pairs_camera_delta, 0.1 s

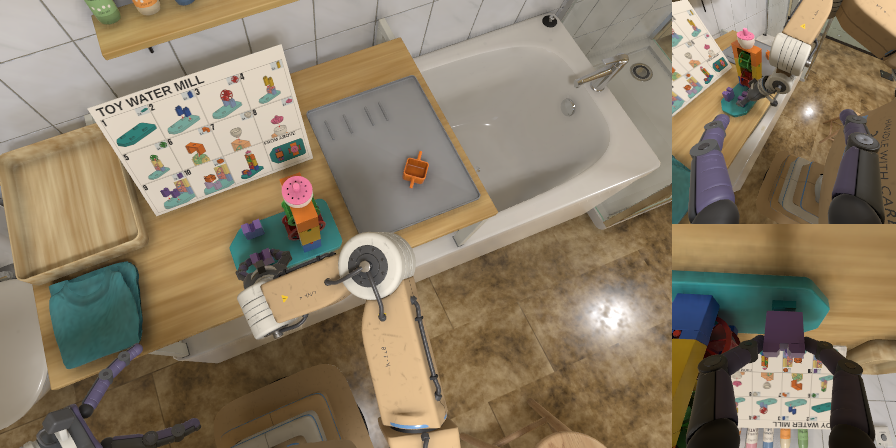R -165 76 973, -24 -32 92, -93 36 -12, 37, tips 0 -27 145, 0 26 145. L -251 233 623, 66 -34 66, 71 57 -41, 126, tips 0 75 146, 0 -74 147. Base. Camera 1880, 0 -32 -95

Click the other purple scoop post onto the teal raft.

R: position x=+0 y=+0 z=+2 rotation rx=+0.0 ry=+0.1 rz=+0.0 grip=-15 thumb thumb_x=+0 thumb_y=+34 thumb_z=-16 index index_x=+0 index_y=-47 index_z=-26 | L: position x=+0 y=+0 z=+0 | base forward=+0 left=+0 turn_left=+0.0
